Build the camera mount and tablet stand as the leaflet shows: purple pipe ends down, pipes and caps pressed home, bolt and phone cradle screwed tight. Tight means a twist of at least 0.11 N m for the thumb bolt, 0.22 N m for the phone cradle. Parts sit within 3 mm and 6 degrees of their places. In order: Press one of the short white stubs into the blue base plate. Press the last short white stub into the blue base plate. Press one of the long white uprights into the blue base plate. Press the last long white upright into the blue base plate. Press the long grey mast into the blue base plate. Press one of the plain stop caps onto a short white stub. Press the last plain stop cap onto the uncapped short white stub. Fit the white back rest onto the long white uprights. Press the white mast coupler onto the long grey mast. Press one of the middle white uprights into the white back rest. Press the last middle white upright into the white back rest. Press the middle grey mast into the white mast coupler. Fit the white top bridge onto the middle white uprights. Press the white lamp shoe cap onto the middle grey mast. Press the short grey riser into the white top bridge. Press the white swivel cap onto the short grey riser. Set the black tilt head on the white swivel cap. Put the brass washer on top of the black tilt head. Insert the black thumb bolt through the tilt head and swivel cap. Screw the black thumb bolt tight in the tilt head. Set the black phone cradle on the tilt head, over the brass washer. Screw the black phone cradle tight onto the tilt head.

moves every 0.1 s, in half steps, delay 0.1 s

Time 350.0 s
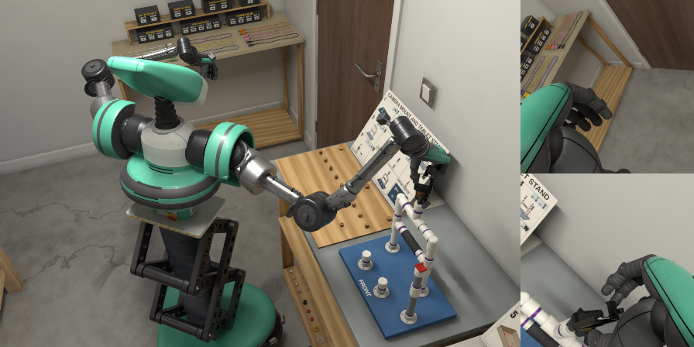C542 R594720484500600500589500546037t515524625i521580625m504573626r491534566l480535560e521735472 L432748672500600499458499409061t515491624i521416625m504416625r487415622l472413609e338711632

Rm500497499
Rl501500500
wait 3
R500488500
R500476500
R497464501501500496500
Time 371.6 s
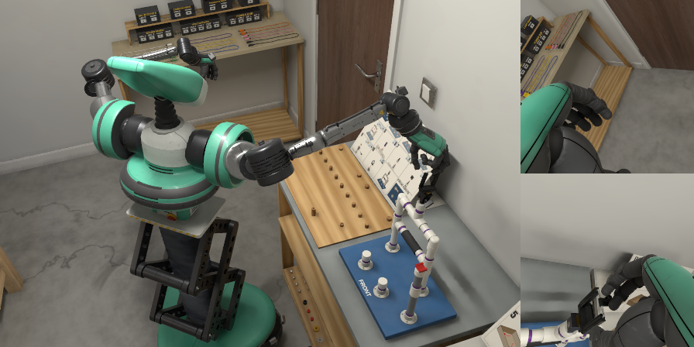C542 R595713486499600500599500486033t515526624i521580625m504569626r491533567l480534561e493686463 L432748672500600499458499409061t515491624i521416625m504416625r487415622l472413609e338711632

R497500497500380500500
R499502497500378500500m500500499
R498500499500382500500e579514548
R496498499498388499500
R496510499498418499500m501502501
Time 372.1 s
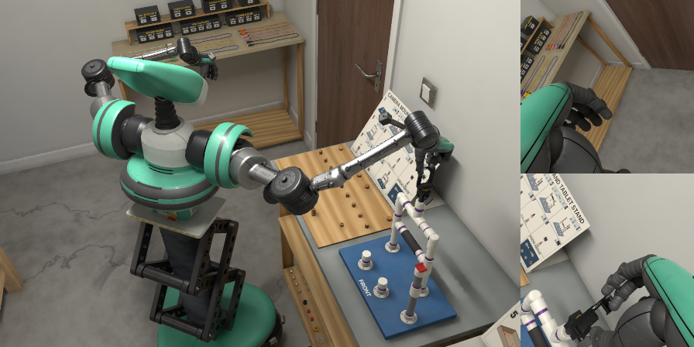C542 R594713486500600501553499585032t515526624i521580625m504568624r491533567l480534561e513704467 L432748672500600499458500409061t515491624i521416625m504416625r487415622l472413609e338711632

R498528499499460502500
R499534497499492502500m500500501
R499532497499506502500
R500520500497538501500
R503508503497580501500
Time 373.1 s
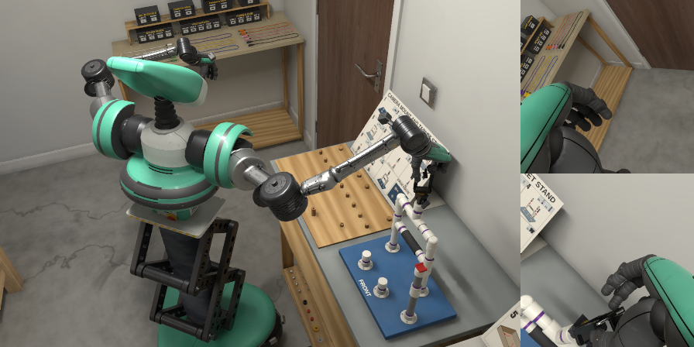C542 R595721486499600500596501529034t514526624i521580625m504569625r491533567l480534561e498704457 L431748672500600499459500409061t515491624i521416625m504416625r487415622l472413609e338711632

R511498499501618498500t505502500
R510498495499620497500m499498500
R508498494498620499500
R506500494500618500500
R505500491500618500500
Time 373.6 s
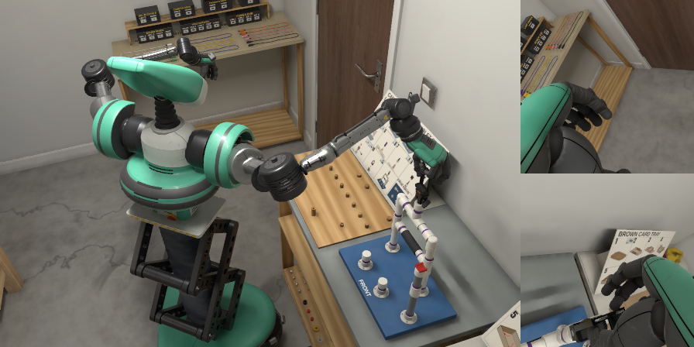C542 R597720485500600501580501440033t518527625i521580625m503568625r491533567l480534561e502692464 L432748672500600499458500409061t515491624i521416625m504416625r487415622l472413609e338711632

R503500491498620499500e573476582
R501502492497620501500e578492588
R498502493499606502500e567496587
R496504492499588502500e549486586
R496504494499574502500e536476593
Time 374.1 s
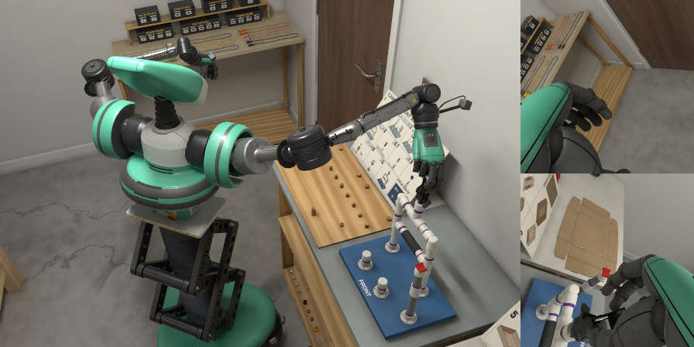C542 R597720482500600501483501401032t518527625i521580625m503568625r491533567l480534561e521686488 L432748672500600499458500409061t515491624i521416625m504416625r487415622l472413609e338711632

R495500496499562502500e531482593
R498498499498538499500
hold
hold
Rt495499500m501501501
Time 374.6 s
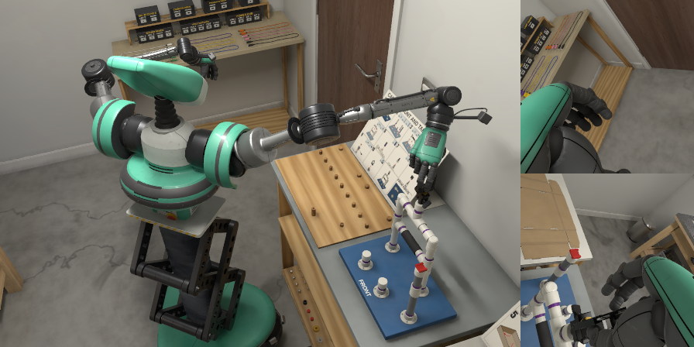C542 R597721482500600500449500414033t518527625i521580625m503568625r491533567l480534561e526684500 L432749672500600499458499409061t515491624i521416625m504416625r487415622l472413609e338711632

Rt492499499m502501500
Rt491499499m503501501
Rt499500500m501500500
Rt503500500m499500500
R500498500500498500500t505500500
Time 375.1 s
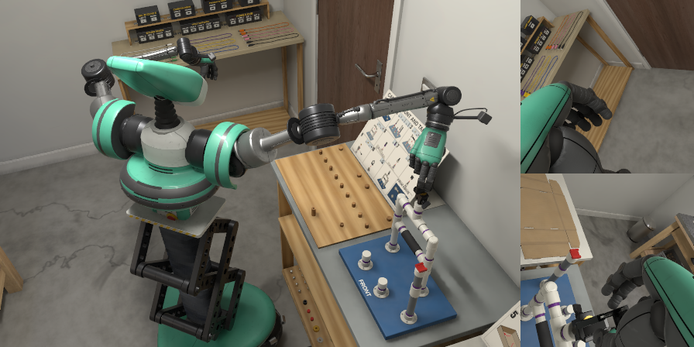C542 R597721482500600500450500414034t510526624i521580625m506569626r491533567l480534561e526684500 L432748672500600499458499409061t515491624i521416625m504416625r487415622l472413609e338711632

R500496500500484500500e485478501
R499494502500468500500
R497484501500468500500e469466491
R497474501500474500500
R500468500500478500500
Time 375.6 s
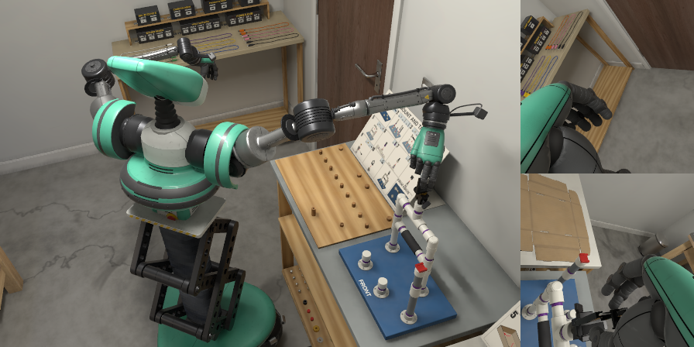C542 R597719482500600500467500406034t515526624i521580625m504569625r491533567l480534561e520678499 L432748672500600499458499409061t515491624i521416625m504416625r487415622l472413609e338711632

R502468501500472500500
R501478503500442500500
R501488504501404498500
R496496505501382498500
R494496504501378498500
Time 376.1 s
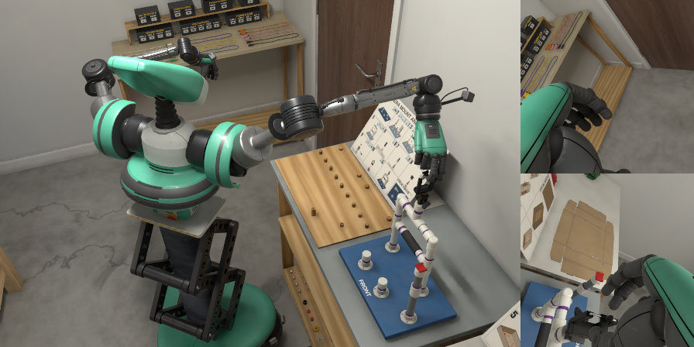C542 R598714483500600500509500400034t515526624i521580625m504569625r491533567l480534561e511673491 L432748672500600499458499409061t515491624i521416625m504416625r487415622l472413609e338711632

R494498504500378500500
R496500505500378500500
R497500503500376500500e458570414
R496498501500376500500
R494498498501378498500e514606441
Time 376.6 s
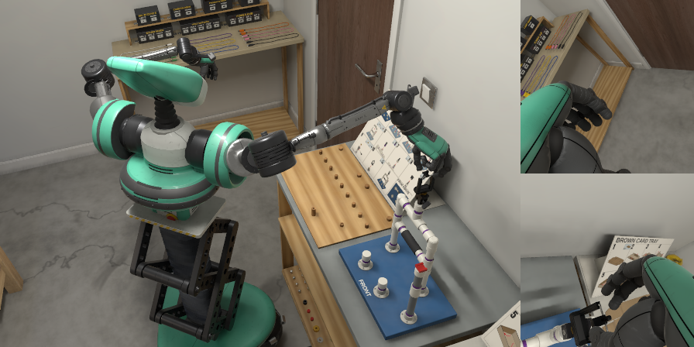C542 R596713484499600499596500473034t515526624i521580625m504569625r491533567l480534561e493686463 L432748672500600499458499409061t515491624i521416625m504416625r487415622l472413609e338711632

R494498498503378499500e547618463
R495500496500378500500
R497500497500378500500
R499500497500386500500
R499500497497396501500e582486570
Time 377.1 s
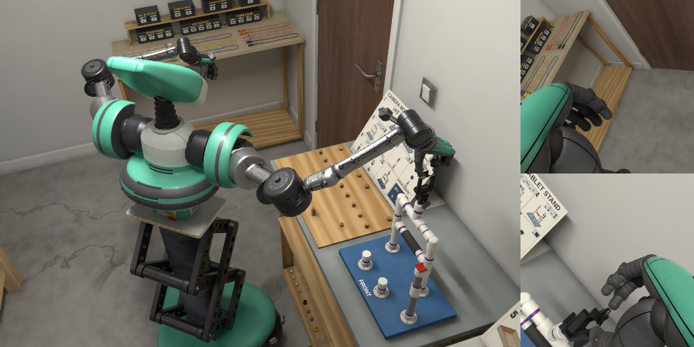C542 R595713483500600500576500565034t515526624i521580625m504569625r491533567l480534561e505704461 L432748672500600499458500409061t515491624i521416625m504416625r487415622l472413609e338711632

R497508497497418501500
R498522499499454502500
R498532499
R499532497499504502500
R499524497500526500500
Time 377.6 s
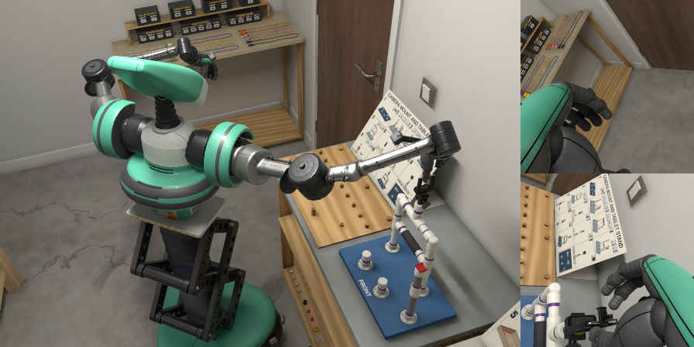C542 R594718483500600500528500596034t515526624i521580625m504569625r491533567l480534561e517705470 L432748672500600499458499409061t515491624i521416625m504416625r487415622l472413609e338711632

R499512502500566500500
R497502503500600500500
R496498505500616500500
R496498505501618498500t500501501m500499500e426482462
R499500508501618498500t501502501m500498499e454484480
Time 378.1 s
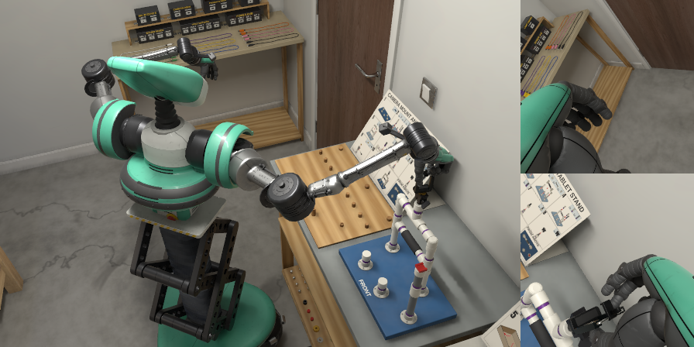C542 R594721483499600500578501562035t514525624i521580625m504570626r491533567l480534561e503707458 L432748672500600499458499409061t515491624i521416625m504416625r487415622l472413609e338711632

R502500507501618498500t502503501e473466497
R504500506501618498500t503504500m499497499
R505498504501618498500t504504500
R504498506500618500500t504503498m499498500
R505500504500618500500
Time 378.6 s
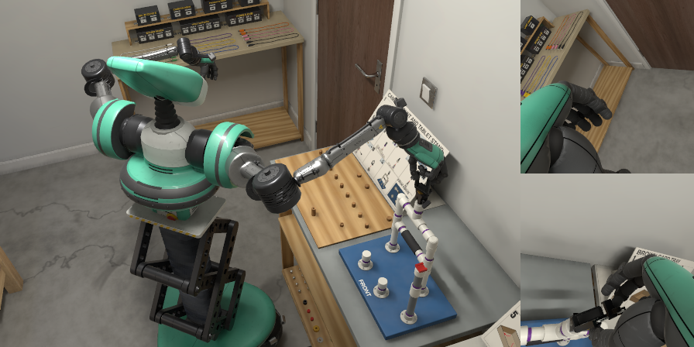C542 R595721484500600501593501463032t516527625i521580625m503568625r491533567l480534561e497696459 L432748672500600499458500409061t515491624i521416625m504416625r487415622l472413609e338711632

R506500502498618499500
R506500500497620501500
R506500500499620502500
R504502499499612502500e576490594
R501504498499594502500e553476597
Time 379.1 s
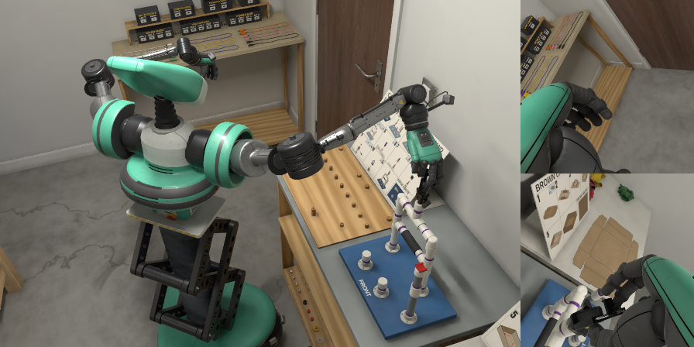C542 R596720485501600501515501401031t518528623i521580625m503568625r491533567l480534561e514688477 L432748672500600499458500409061t515491624i521416625m504416625r487415622l472413609e338711632

R499504497499578502500e539468602
R500500500499568502500e536480603
R502498501500544500500e526492572
hold
hold
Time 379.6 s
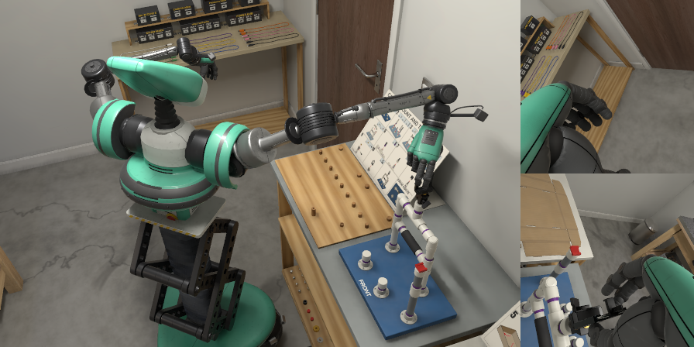C542 R596721484500600500450500413030t518529623i521580625m503568625r491533567l480534561e525683500 L432748672500600499459500409061t515491624i521416625m504416625r487415622l472413609e338711632

hold
hold
hold
R501498503500482500500e484480499
R501494503500466500500
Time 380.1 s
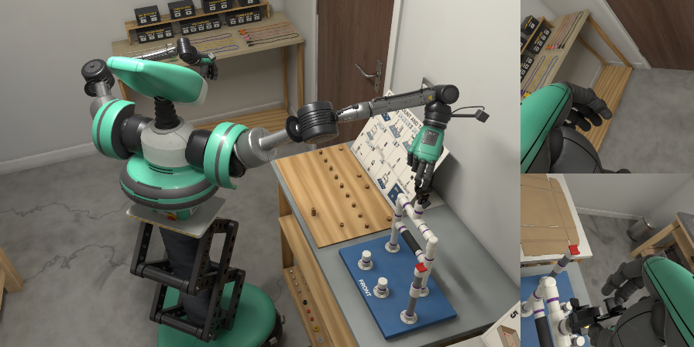C542 R596721484500600500450500413030t518529623i521580625m503568625r491533567l480534561e524682501 L432748672500600499458499409061t515491624i521416625m504416625r487415622l472413609e338711632

R497482501500468500500t496497501m502502500
R497472501500476500500m501502500
R500468500500478500500t497497501
R501470503500470500500
R501480504500436500500
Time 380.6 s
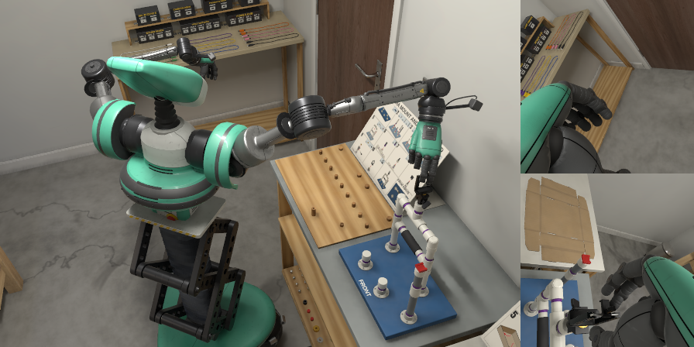C542 R596715485500600500475500403034t515526624i521580625m504569625r491533567l480534561e518676498 L432748672500600499458499409061t515491624i521416625m504416625r487415622l472413609e338711632

R499490504500402500500
R494496504501382498500e409480407
R494498504501378498500
R494498504501376498500
R497498503500376500500
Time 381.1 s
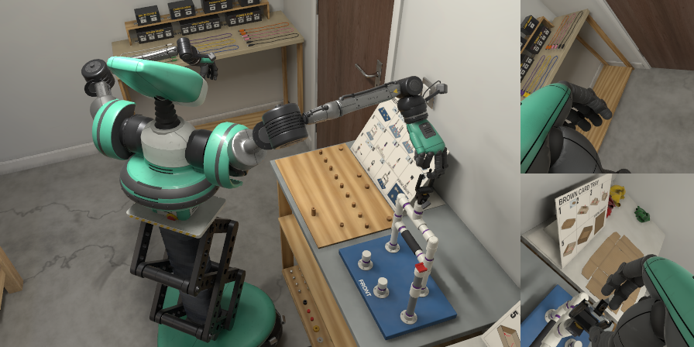C542 R596714486500600500552500415034t515526624i521580625m504569625r491533567l480534561e501672481 L431748672500600499458499409061t515491624i521416625m504416625r487415622l472413609e338711632

R497498503500378500500e460572414
R496500501500378500500
R494498498501378498500
R495498496501378498500e549620462
R497498497500378500500
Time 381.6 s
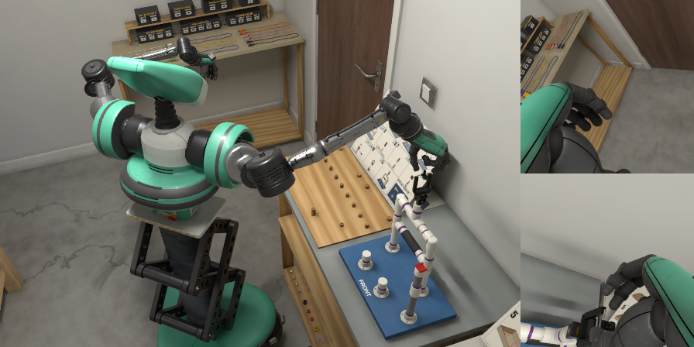C542 R594713486500600500598500518034t515526624i521580625m504569625r491533567l480534561e497698458 L432748672500600499458499409061t515491624i521416625m504416625r487415622l472413609e338711632

R499500497500376500500
R499502497499380502500e584512552
R497502497499388502500
R496514499499424502500
R497530501499466502500
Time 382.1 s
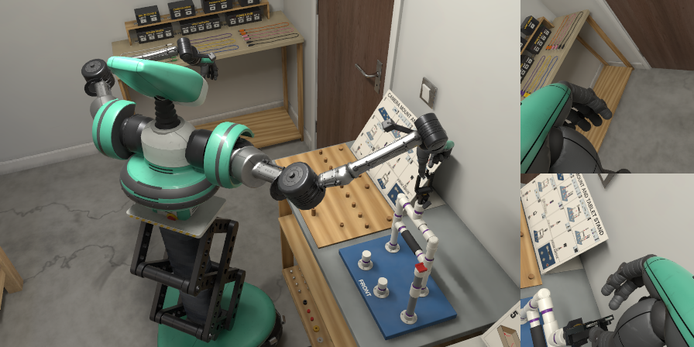C542 R594714485501600500535499594034t515526624i521580625m504569625r491533567l480534561e517704470 L432748672500600499458500409061t515491624i521416625m504416625r487415622l472413609e338711632

R498532499499496502500
R499530497500510500500
R500518500500544500500
R501508503500584500500
R503500503500610500500
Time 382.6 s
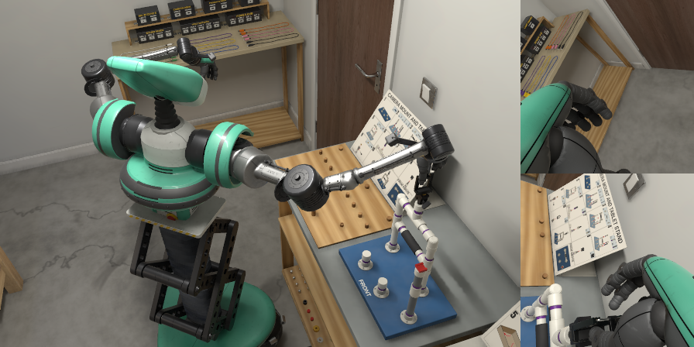C542 R594721486500600500540500592034t515526624i521580625m504569625r491533567l480534561e513708465 L432748672500600499458499409061t515491624i521416625m504416625r487415622l472413609e338711632

R505498504500618500500
R509498505503618499500t501502500m500499500e441458480
R509500503501618498500t503503500e460446499
R510500501501618498500t504504500m500498501
R511498499501618498500t504504499
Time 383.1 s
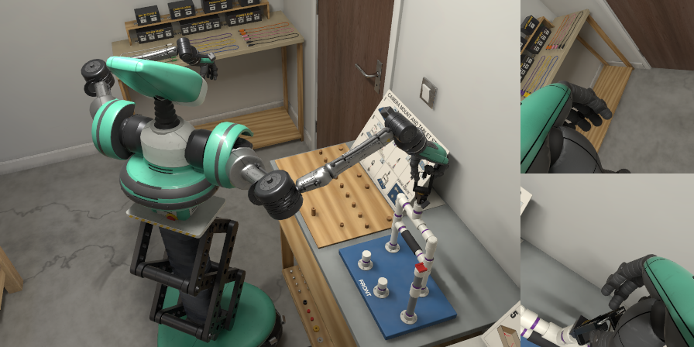C542 R595721486499600500599501515034t514526625i521580625m504569625r491533567l480534561e497701457 L432748672500600499459500409061t515491624i521416625m504416625r487415622l472413609e338711632

R510498497501620498500t504503499m500497500
R508500494498620499500t503501499
R507500492498620499500
R505500491500618500500
R503500491499618502500e578482586
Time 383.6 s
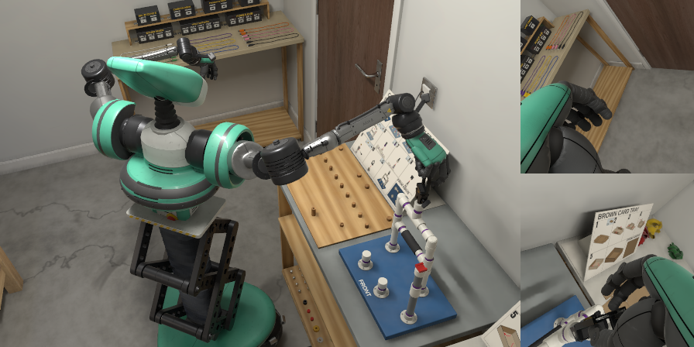C542 R597721485500600501562500422031t517528624i521580625m504568626r491533567l480534561e504685470 L432748672500600499458500409061t515491624i521416625m504416625r487415622l472413609e338711632

R501500492499618502500
R498500493497604501500
R496502494499586502500e557514575
R494504492499574502500e545500585
R495502496499558502500e533494581
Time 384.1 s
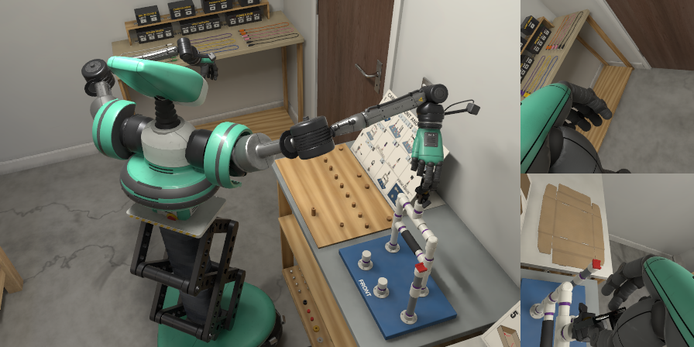C542 R597721482500600501474501404031t518528624i521580625m504568626r491533567l480534561e521685490 L432748672500600499458500409061t515491624i521416625m504416625r487415622l472413609e338711632

R498498499498530499500
hold
hold
hold
hold
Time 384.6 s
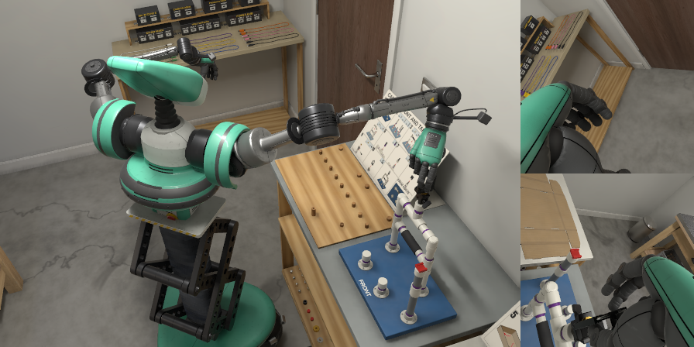C542 R597721482500600500450500414031t518528624i521580625m504567626r491533567l480534561e525684500 L432748672500600499458499409061t515491624i521416625m504416625r487415622l472413609e338711632

R501498503500484500500e485480501
R501494503500468500500
R499482502500466500500t495498501m500502499
R497470501500474500500t496498501
R500466500500478500500m500502500
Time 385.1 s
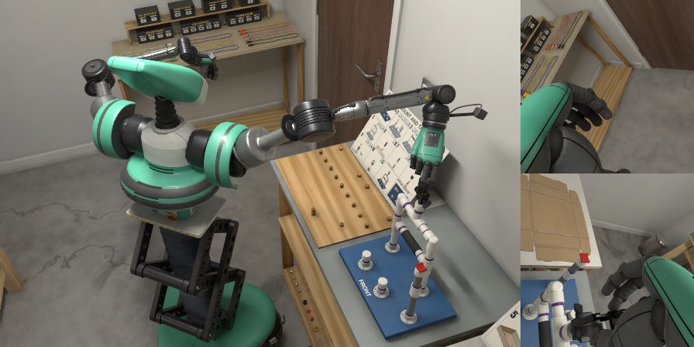C542 R597719482500600500467500406032t516527624i521580625m504568625r491533567l480534561e520678498 L432748672500600499458499409061t515491624i521416625m504416625r487415622l472413609e338711632

R501470503500470500500
R501480504500438500500
R498490506500402500500
R494496504501382498500e407480407
R495498502501376498500
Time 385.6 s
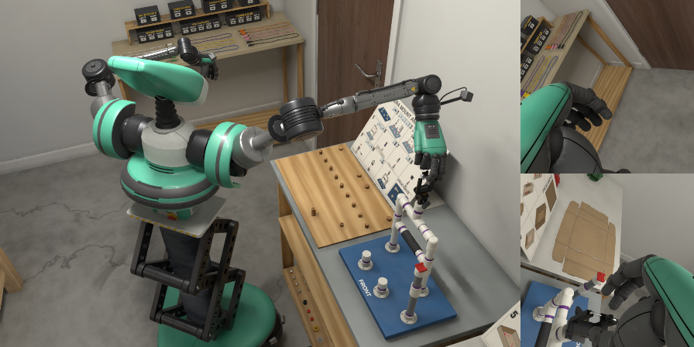C542 R597714483500600500522500402034t515526625i521580625m504569625r491533567l480534561e506672485 L432749672500600499458499409061t515491624i521416625m504416625r487415622l472413609e338711632

R495498502500376500500
R496500505500378500500
R497500503500378500500e459572416
R496498501500378500500
R494498498500380500500e515606444
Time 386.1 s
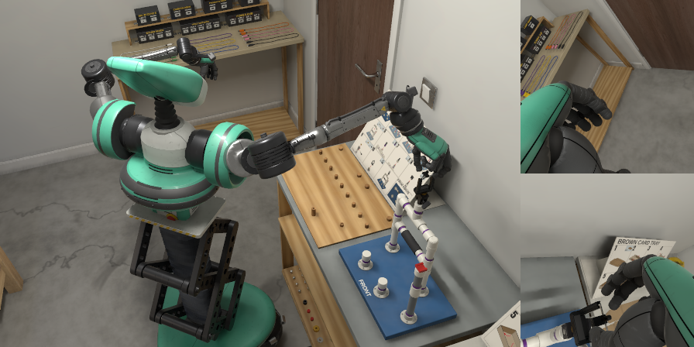C542 R596714484499600500593500464034t515526625i521580625m504569625r491533567l480534561e494682466 L432748672500600499458499409061t515491624i521416625m504416625r487415622l472413609e338711632

R494498498503382499500e548614466
R497500497502380501500
R498500495500380500500
R499500497498386499500e580512549
R499500497498394499500
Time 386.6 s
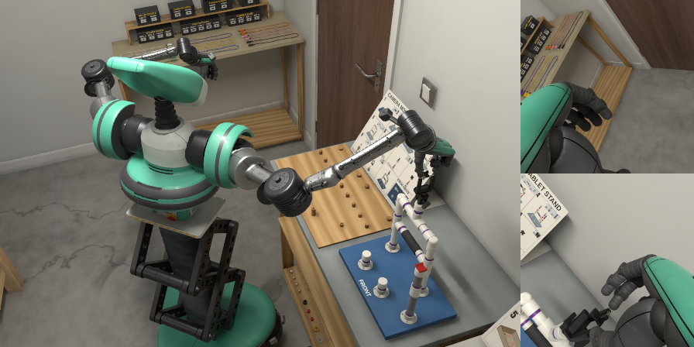C542 R595714483500600500569499572034t515526625i521580625m504569625r491533567l480534561e509705463 L432748672500600499458500409061t515491624i521416625m504416625r487415622l472413609e338711632

R496508499499416502500
R498526499499456502500
R498534499
R499532497499504502500
R499522497500528500500e466516463
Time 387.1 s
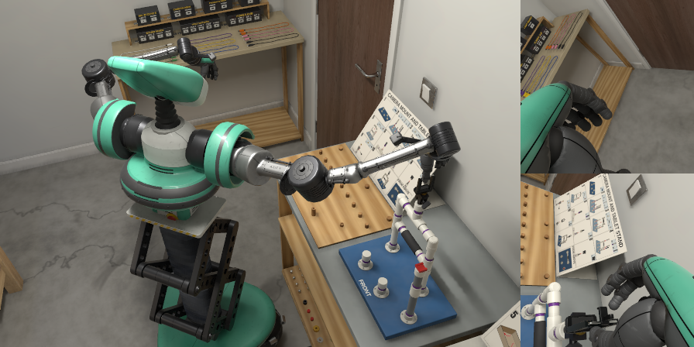C542 R594719483500600500528500596034t515526625i521580625m504569625r491533567l480534561e517706470 L432748672500600499458499409061t515491624i521416625m504416625r487415622l472413609e338711632

R499510502500570500500e434518439
R497502503500604500500e416512431
R496498505500618500500
R496498505501618498500t502501500m500499500e428480465
R500500506501618498500t503502499e453476484
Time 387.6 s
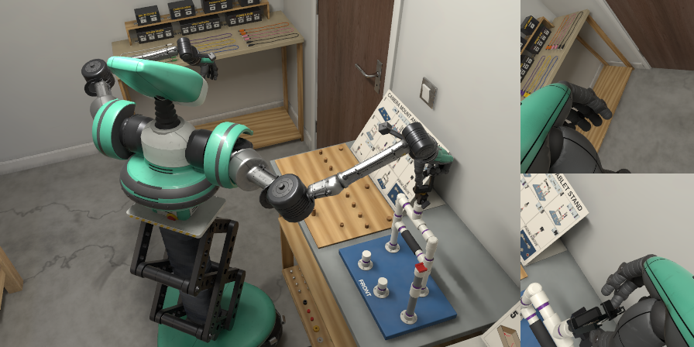C542 R594721483499600499580501560034t514525625i521580625m504569625r491533567l480534561e503708458 L432748672500600499458500409061t515491624i521416625m504416625r487415622l472413609e338711632

R502500507501618498500t504502499m500498499
R504498508501618498500t505503499
R502498505501618498500m499498499
R505498504501618498500t502502500
R505500504500618500500
